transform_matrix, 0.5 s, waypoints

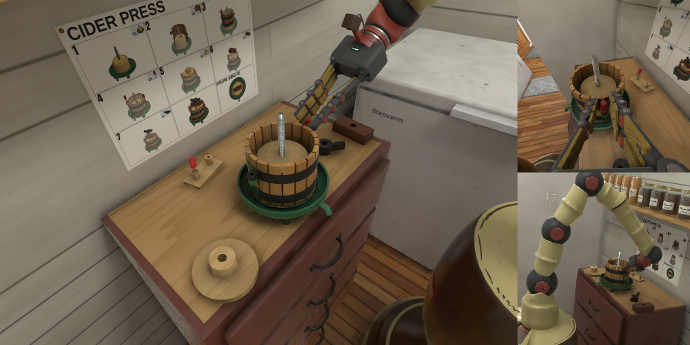R 528 -72 153, 42 73 -55, 86 -51 -1, 23. Camera 405 435 493, 33 -65 -69, -92 -39 -7
matrix: 0.288 0.860 0.421 0.528 0.463 -0.510 0.725 -0.072 0.838 -0.014 -0.545 0.153; gripper: 0.023

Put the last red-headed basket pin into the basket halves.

matrix: 0.304 0.842 0.446 0.527 0.466 -0.539 0.701 -0.083 0.831 -0.005 -0.557 0.180; gripper: 0.036
